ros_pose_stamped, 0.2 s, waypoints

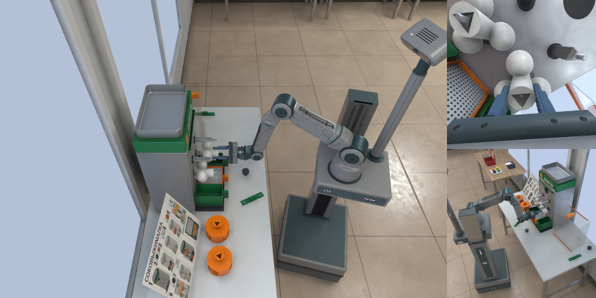R 80 -667 215, 25 -97 0, -48 -13 87, 41. Base. Camera 1153 -323 1547, -63 -17 -76, -26 97 -1
pose: {position: {x: 0.0804, y: -0.6674, z: 0.2148}, orientation: {x: 0.701, y: -0.096, z: 0.267, w: 0.654}}
gripper: {position: 0.0412}
base: {forward: 0.0000, left: 0.0000, turn_left: 0.000}

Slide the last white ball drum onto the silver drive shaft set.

pose: {position: {x: 0.0842, y: -0.6830, z: 0.2150}, orientation: {x: 0.700, y: -0.095, z: 0.266, w: 0.655}}
gripper: {position: 0.0307}
